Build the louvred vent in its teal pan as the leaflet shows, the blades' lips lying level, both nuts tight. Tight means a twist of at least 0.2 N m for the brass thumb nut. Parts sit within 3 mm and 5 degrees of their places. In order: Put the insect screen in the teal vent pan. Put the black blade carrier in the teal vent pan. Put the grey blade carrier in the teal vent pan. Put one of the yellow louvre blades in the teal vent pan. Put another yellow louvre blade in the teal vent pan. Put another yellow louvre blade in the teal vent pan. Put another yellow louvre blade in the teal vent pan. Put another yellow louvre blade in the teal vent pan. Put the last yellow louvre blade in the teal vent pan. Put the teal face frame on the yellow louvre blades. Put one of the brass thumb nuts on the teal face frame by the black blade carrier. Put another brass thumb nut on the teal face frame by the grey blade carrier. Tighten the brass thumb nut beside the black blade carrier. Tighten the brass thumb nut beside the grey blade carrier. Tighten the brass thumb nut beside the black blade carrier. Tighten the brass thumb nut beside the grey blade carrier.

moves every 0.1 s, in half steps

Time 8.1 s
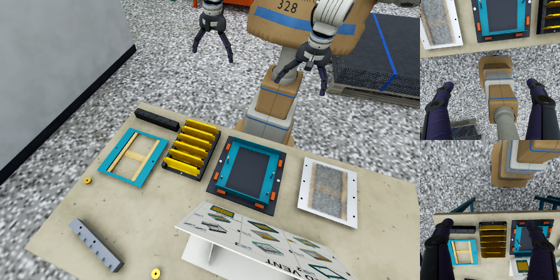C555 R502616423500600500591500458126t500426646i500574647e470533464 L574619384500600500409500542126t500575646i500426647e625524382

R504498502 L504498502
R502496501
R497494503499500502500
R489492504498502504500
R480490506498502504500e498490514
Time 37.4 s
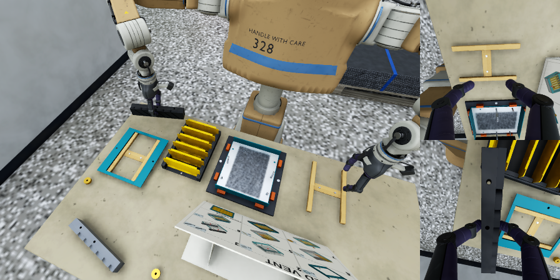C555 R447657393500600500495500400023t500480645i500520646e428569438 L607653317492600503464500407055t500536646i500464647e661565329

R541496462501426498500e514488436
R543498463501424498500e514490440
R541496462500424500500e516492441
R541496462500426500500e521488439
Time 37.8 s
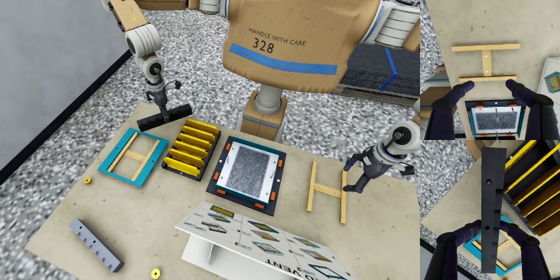C555 R456657384500600500549500413023t500480645i500520646e431566426 L607653317492600503464500407055t500536646i500464647e661565329

R542498460498426499500
R541496462498428499500
R541496462500426500500
R542498460500424500500
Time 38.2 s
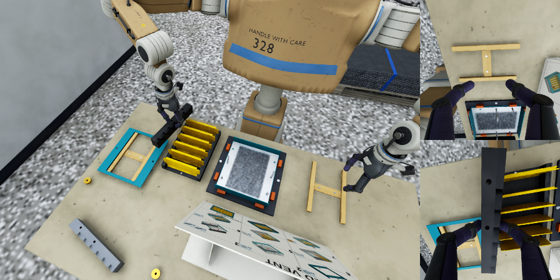C555 R464657375500600501588500452023t500480645i500520646e436565414 L607653317492600503464500407055t500536646i500464647e661565329

R542498460498426499500
R544496461498426499500e537488447
R544496461500426500500
R542496460499424502500
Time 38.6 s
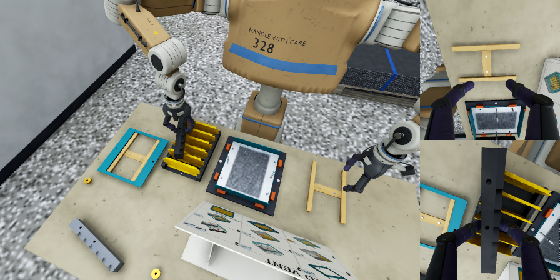C555 R473658366500600501600500504023t500480645i500520646e444563403 L607653317492600503464500407055t500536646i500464647e661565329

R542496460498424499500
R542496460498426499500
R542498460498426499500
R542498460500428500500
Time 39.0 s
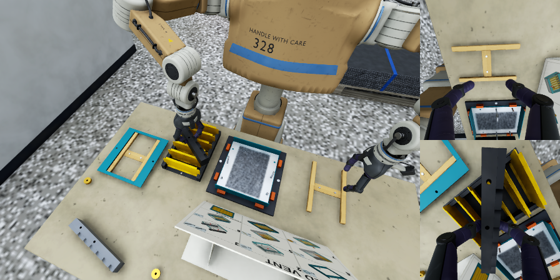C555 R483658357500600501583499556023t500480645i500520646e452562393 L607653317492600503464500407055t500536646i500464647e661565329

R545496459499426502500
R544496461497426501500
R542496460498424499500
R540498461498426499500
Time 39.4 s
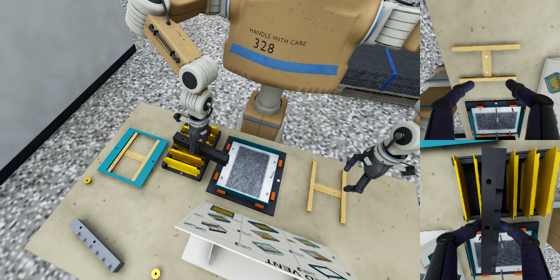C555 R492658348500600501541500591023t500480645i500520646e464561385 L607653317492600503464500407055t500536646i500464647e661565329

R542498460498426499500
R539496463498432499500
R530496472498448499500
R521496483497462501500
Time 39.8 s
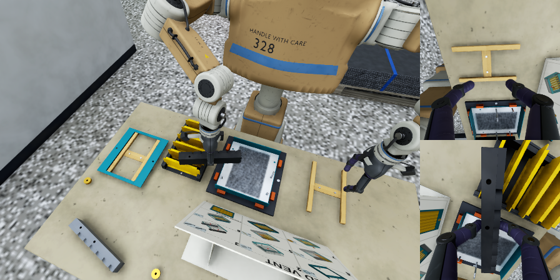C555 R500659339500600500493500600023t500480645i500520646e475561380 L607653317492600503464500407055t500536646i500464647e661565329

R508496493497482501500
R503496499500494500500
R498496504500500500500
hold
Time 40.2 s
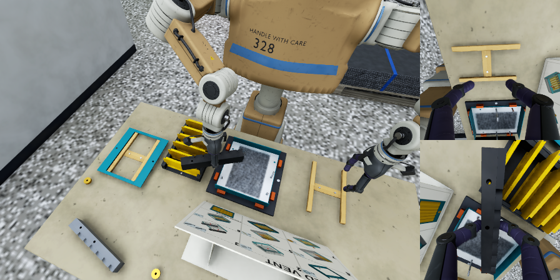C555 R502659338500600500484500599023t500480645i500520646e477561379 L607653317492600503464500407055t500536646i500464647e661565329

hold
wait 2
R498496505
R497496507
hold
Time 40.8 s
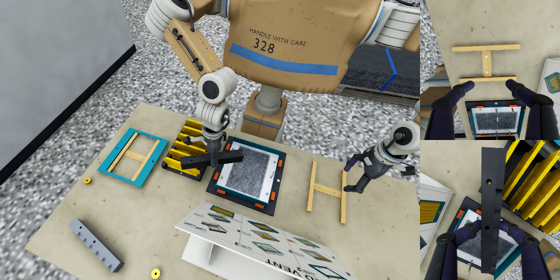C555 R501659338499600500485500599023t500480645i500520646e476561379 L607653317492600503464500407055t500536646i500464647e661565329

hold
R498496504
hold
B500499502
B499497508
B498494516
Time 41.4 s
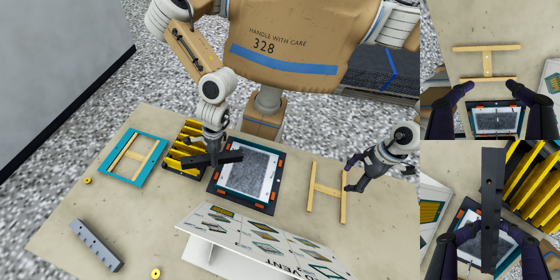C555 R502659338499600500484500599023t500480645i500520646e476561379 L608653317492600503465500406055t500536646i500464647e661565330

B498490526
B497487535
B496483545
B495480553
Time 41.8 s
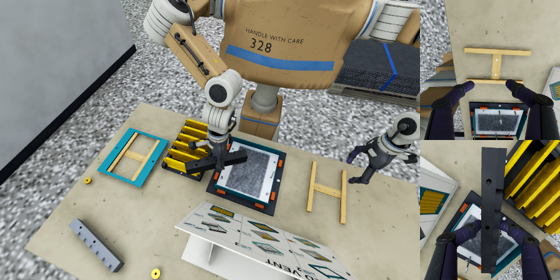C555 R506659335499600500474500597023t500480645i500520646e476561373 L614653325491600502474500403055t500536646i500464647e666565343

R498496504 B495478560
B494475567
B494473571
B494472576
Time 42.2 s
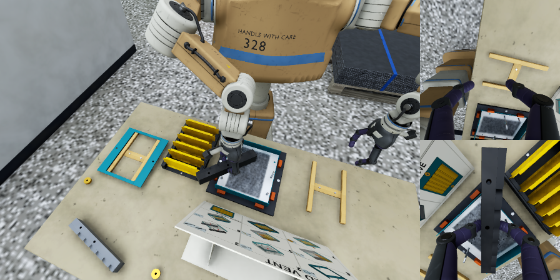C555 R516659331499600500456500590023t500480645i500520646e479561362 L623653342491600500494500400055t500536646i500464647e671565370

B494471579
B494469582
B493468584
Rt500530486i500456473 B493469583
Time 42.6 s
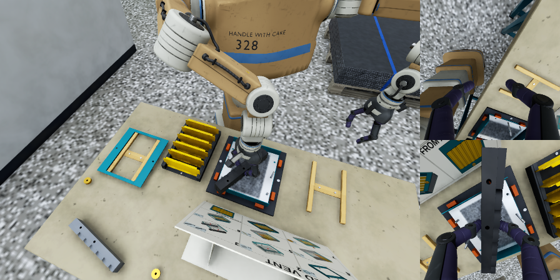C555 R529659328499600500436500576023t500480645i500520646e486561350 L630653364491600498518500402055t500536646i500464647e670565403

B494470581
B494471577
B494472575
B494474571
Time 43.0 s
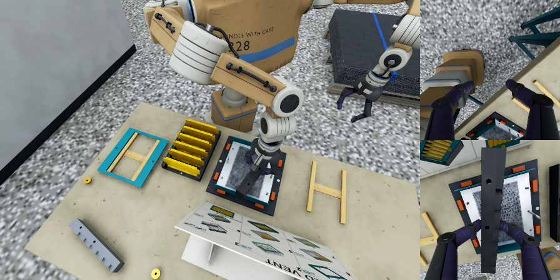C555 R541659328500600500420500559023t500480645i500520646e495561340 L632653387492600496540500408055t500536646i500464647e661565434

B494475566
B495478558
B496481551
B496484543
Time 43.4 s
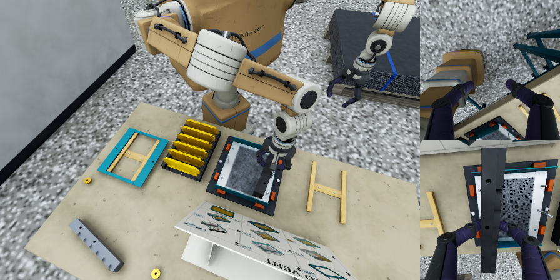C555 R551659330500600499410500544023t500480645i500520646e503561333 L629653405493600495556499417055t500536646i500464647e650565456

B497487535
B498490526
B498494516
hold
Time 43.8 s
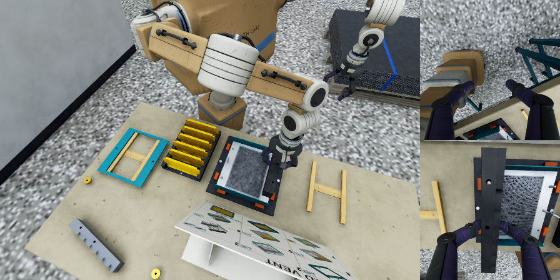C555 R555659332500600499407500537023t500480645i500520646e507561331 L627653412493600494562500422055t500536646i500464647e644565465

hold
hold
hold
hold
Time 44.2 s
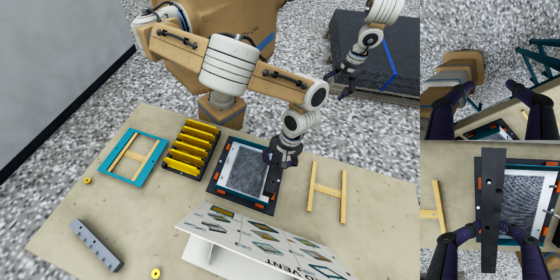C555 R555659332500600499407500536023t500480645i500520646e507561331 L627653413493600494563500422055t500536646i500464647e643565465

hold
R498500499499500497500
R501504498499498497500
R498506499
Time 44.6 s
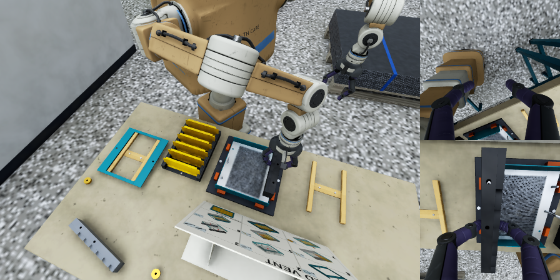C555 R555659331501600499407501536023t500480645i500520646e507561331 L627653413493600494562500422055t500536646i500464647e643565465

R497506501
R496506500
R496506500
R496504500
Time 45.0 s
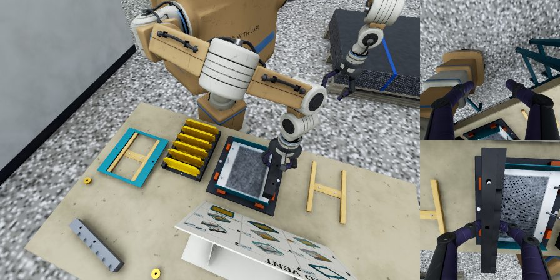C555 R555662331501600499407501536023t500480645i500520646e507563331 L627653413493600494563500422055t500536646i500464647e643565465

R497502501
R497502501
R497502501
R496504500
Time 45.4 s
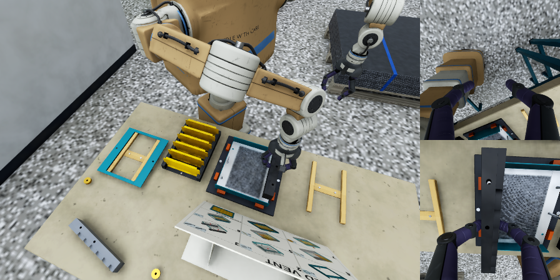C555 R556663331501600499407501536023t500480645i500520646e508564331 L627653413493600494563500422055t500536646i500464647e643565465

R496506500
R495506502
R495506502
R495508502
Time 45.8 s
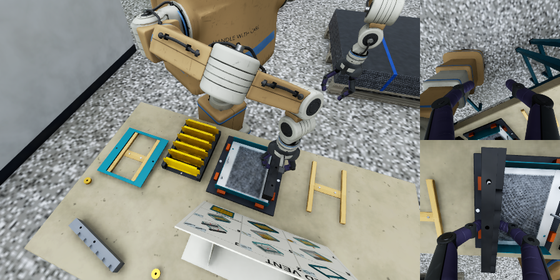C555 R555665331501600499407501536023t500480645i500520646e508565330 L627653413493600494563500422055t500536646i500464647e643565465

R495508502
R497506503
R497506503
R497508503
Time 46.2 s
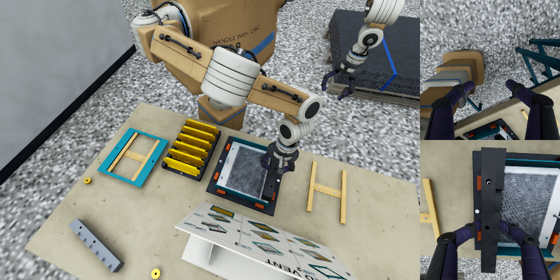C555 R556667332501600499407501536023t500480645i500520646e508567330 L627653413493600494563500422055t500536646i500464647e643565465

R497508503
R497508503
R497506503
R497506503
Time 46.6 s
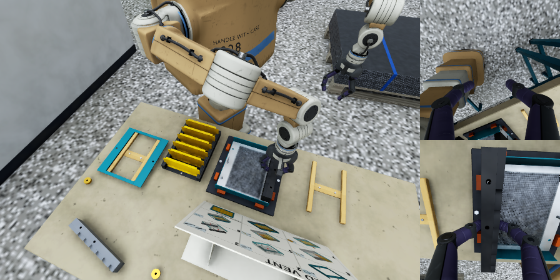C555 R556670332501600499407501536023t500480645i500520646e509569331 L627653413493600494562500422055t500536646i500464647e643565465

R497508503
R497508503
R497506503
R497508503
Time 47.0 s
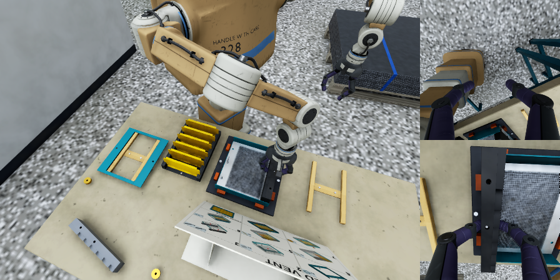C555 R556672332501600499407501536023t500480645i500520646e509570331 L627653413493600494562500422055t500536646i500464647e643565465

R497508503
R497508503
R496506500
R496506500
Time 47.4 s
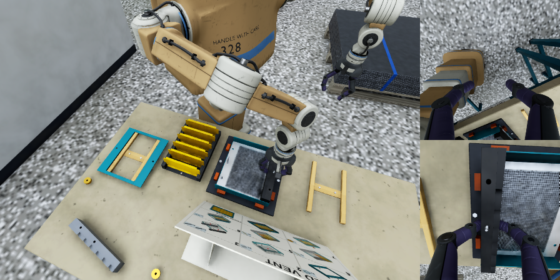C555 R556674332501600499407501536023t500480645i500520646e510572331 L627653413493600494563500422055t500536646i500464647e643565465

R496506500
hold
R496498500
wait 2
R496498500t500516494i500476490
Rt500501500i500499500
Rt500498500i500502500
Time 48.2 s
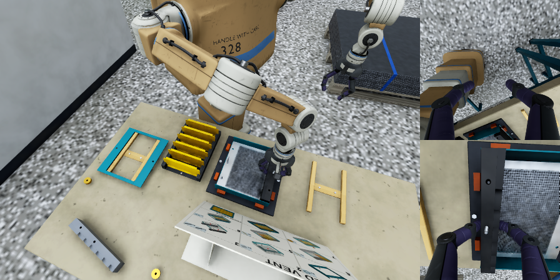C555 R556676332501600499407501536025t500479646i500520646e510573331 L627653413493600494563500422055t500536646i500464647e643565465

Rt500496500i500504500
Rt500495500i500505500
Rt500495500i500505500
Rt500497500
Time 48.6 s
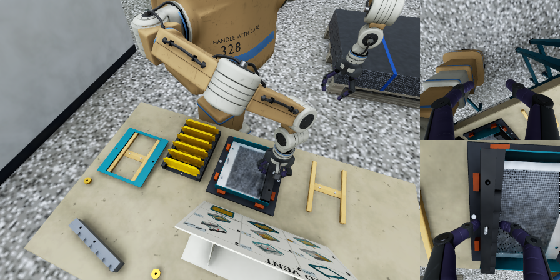C555 R555676331501600499407501536035t500473646i500525646e510573331 L627653413493600494562500422055t500536646i500464647e643565465

hold
R497486501
R497464501
R486442496t500496500i500504500
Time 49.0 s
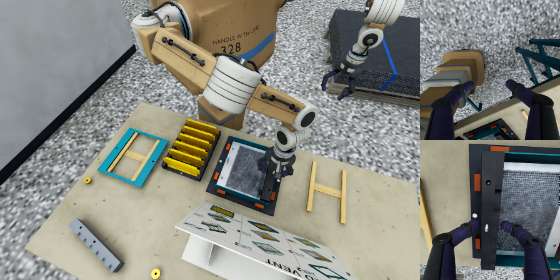C555 R556673331501600499407501536038t500472646i500527646e509571331 L627653413493600494563500422055t500536646i500464647e643565465

R467430490500502500500
R439440484500516500500
R409466478500542500500
R390486476502562501500e410488452
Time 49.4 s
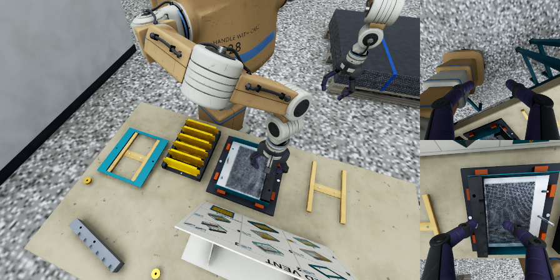C555 R544661328502600498413502549046t500468646i500531646e497562323 L627653413493600494562500422055t500536646i500464647e643565465

R386498479502570501500e407498458
R386498479502574501500e402502464
R386498479502574501500e399506472
R387500477504574502500e395508479
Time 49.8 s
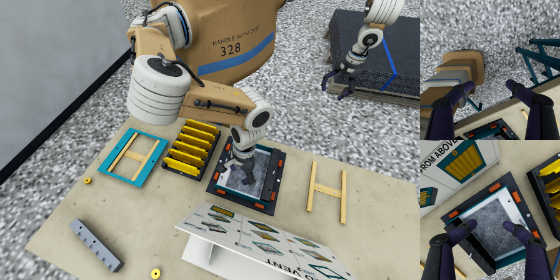C555 R520661323501600498449502586046t500468646i500531646e475562315 L627653413493600494563500422055t500536646i500464647e643565465

R382500475502574501500e391510488
R381498472502572501500e381522497
R380498470502566501500e371528508
R380500465502560501500
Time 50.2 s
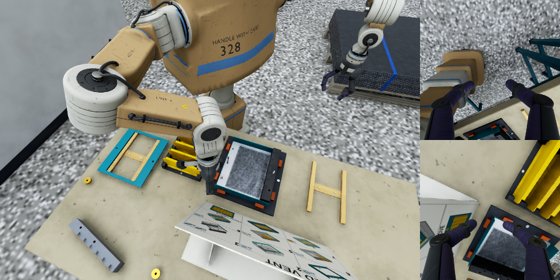C555 R495661317501600499500501600046t500468646i500531646e448566315 L627653413493600494562500422055t500536646i500464647e643565465

R381498462501554503500
R385498459501548503500
R386498457499540502500
R385498452499532502500
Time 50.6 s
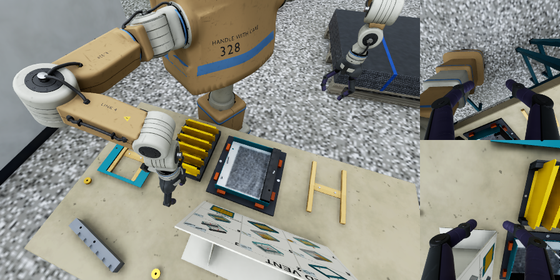C555 R471662308501600500536500593046t500468646i500531646e424571323 L627653413493600494563500422055t500536646i500464647e643565465

R388498447499526502500
R388498443499520502500
R392496442499514502500
R395496441499510502500
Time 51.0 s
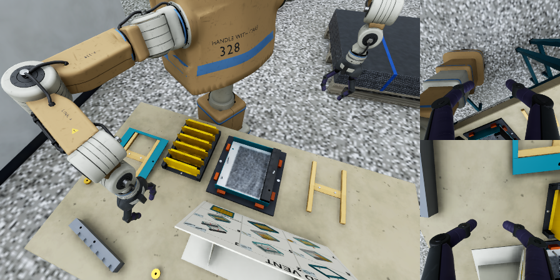C555 R447662296501600501550499586046t500468646i500531646e412576332 L627653412494600494563500422055t500536646i500464647e643565465

R395496437497506501500
R393496436497506503500
R393496436497508503500
R397498440498508504500
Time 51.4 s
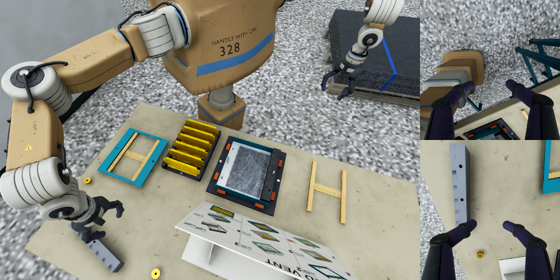C555 R424662283502600501556498583046t500468646i500531646e412576331 L627653412494600494563500422055t500536646i500464647e643565465

R408504445498506504500
R432514456
R468526474
R492526490
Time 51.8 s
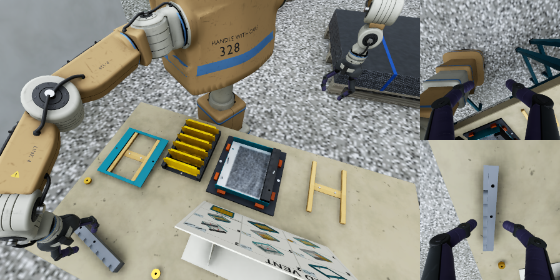C555 R409666274501600501559498581046t500468646i500531646e423578323 L627653412494600494562500422055t500536646i500464647e643565465

R500512500
hold
hold
hold
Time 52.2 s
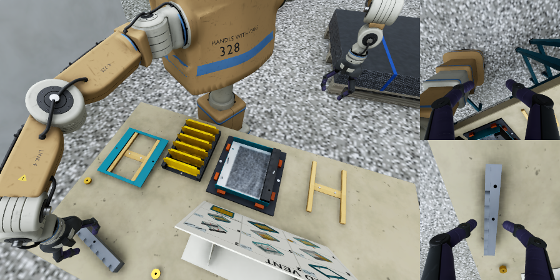C555 R409668274500600501558499581046t500468646i500531646e423579323 L627653413494600494563500422055t500536646i500464647e643565465

hold
R504496502
R505494502
R507494503
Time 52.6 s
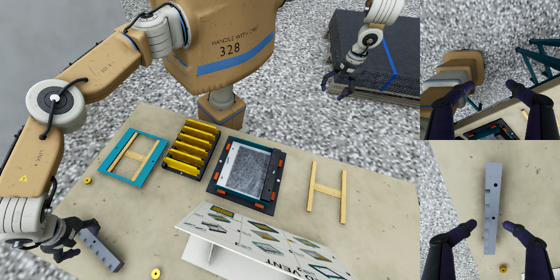C555 R409668273500600500558499581046t500468646i500531646e424579323 L627653412494600494563500422055t500536646i500464647e643565465

hold
hold
hold
R503510503
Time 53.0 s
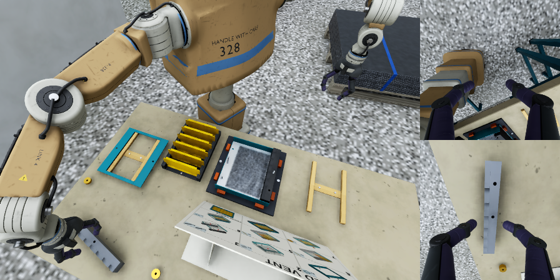C555 R410668273500600500558500581046t500468646i500531646e423579323 L627653412494600494563500422055t500536646i500464647e643565465

R503526503
R503536503
R500538504
R500534504
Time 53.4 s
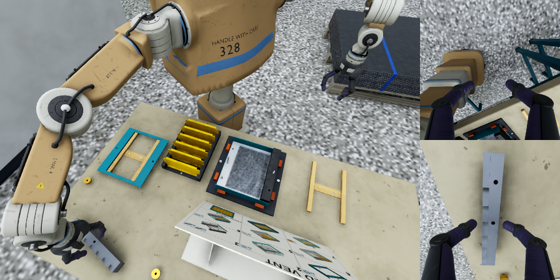C555 R410677274500600501558499581046t500468646i500531646e425583322 L627653412494600494563500422055t500536646i500464647e643565465

R501526503
R501512503
hold
hold
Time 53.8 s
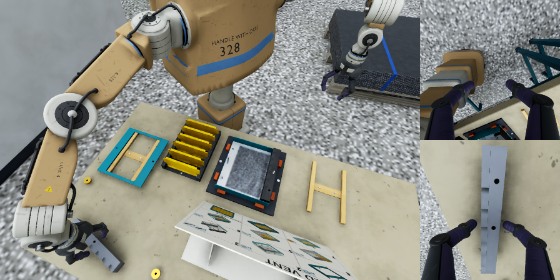C555 R410680273500600501558499581046t500468646i500531646e427586322 L627653412494600494562500422055t500536646i500464647e643565465

Rt500506500i500495500
Rt500512500i500489500
Rt500512500i500489500
Rt500501500i500496500
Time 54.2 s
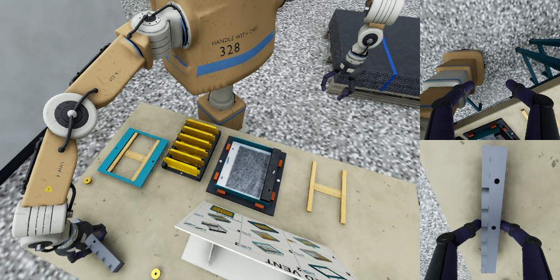C555 R410680273500600500558499581029t500477646i500523647e427586322 L627653412494600494563500422055t500536646i500464647e643565465

Rt500507497i500488496
Rt500519492i500472488
Rt500531485i500458476
Rt500531484i500458475
Rt500531484i500457474
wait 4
R499494506
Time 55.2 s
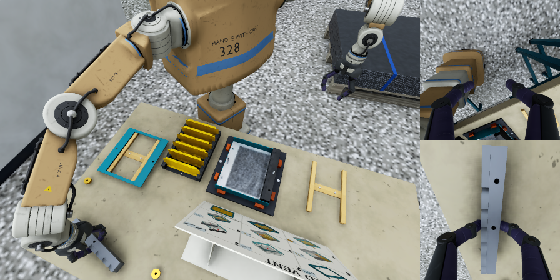C555 R410680273500600500558499581023t500481645i500520645e426586322 L627653412494600494562500422055t500536646i500464647e643565465

hold
hold
hold
R506474507
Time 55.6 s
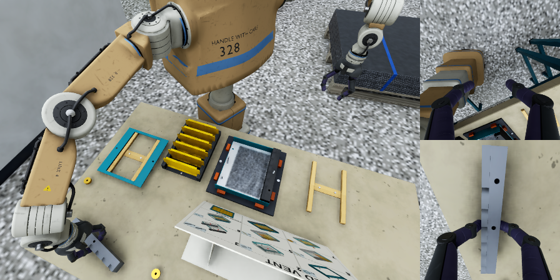C555 R410680274500600500558500581023t500481645i500520645e426586322 L627653412494600494563500422055t500536646i500464647e643565465

R510450511
R516420514
R522404519500498500500
R549412529500484500500
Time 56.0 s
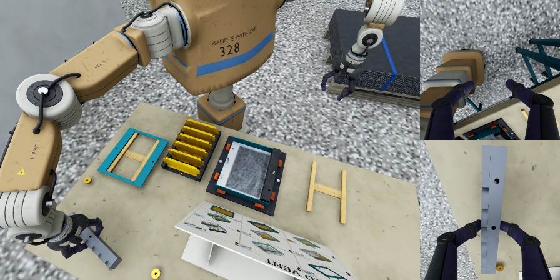C555 R413665275500600500558500582023t500481645i500520645e418577326 L627653412494600494562500422055t500536646i500464647e643565465

R577436539500468500500
R598462545500454500500
R606486546502446501500
R612498549503442499500
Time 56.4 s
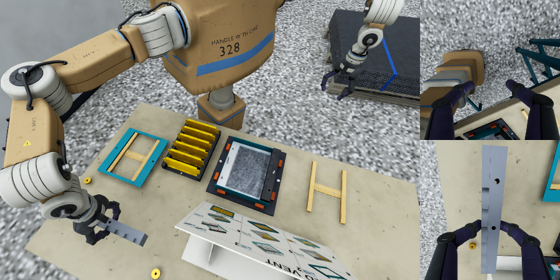C555 R432657284499600499530501595023t500481645i500520645e412576331 L627653413494600494563500422055t500536646i500464647e643565465

R608500551503444499500
R610500557503444499500
R611498559503444499500
R606498561503446499500
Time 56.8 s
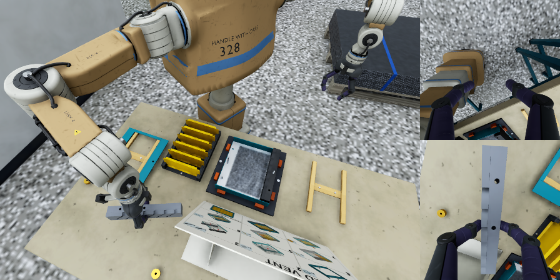C555 R452658293499600499494501600023t500481645i500520645e417575327 L627653412494600494563500422055t500536646i500464647e643565465

R604500567502448496500e550482468 Le499498497
R603500573502448496500e557476466
R596498574503452499500e571480464
R593498580503454499500e582488465
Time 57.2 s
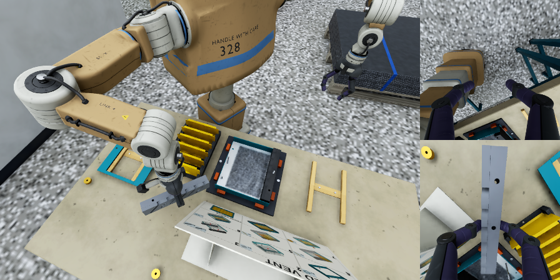C555 R476659308499600499454501589023t500481645i500520645e429571320 L627653412494600494563500422055t500536646i500464647e643565465

R593498581503454499500e590488466
R591498585503454499500e602480469
R588500586503456499500e614476477
R586498583502458501500e621484485
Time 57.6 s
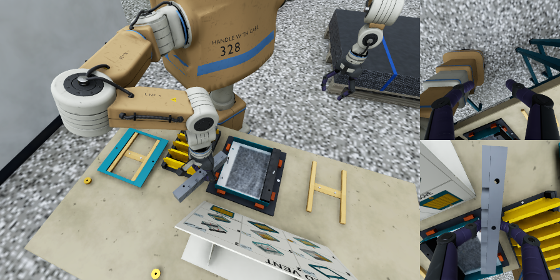C555 R495659325500600499427500569023t500481645i500520645e449567314 L627653412494600494563500422055t500536646i500464647e643565465

R587498583500456500500e628490494
R583500579501460498500e620494506
R573500572503464499500
R554496555503472499500
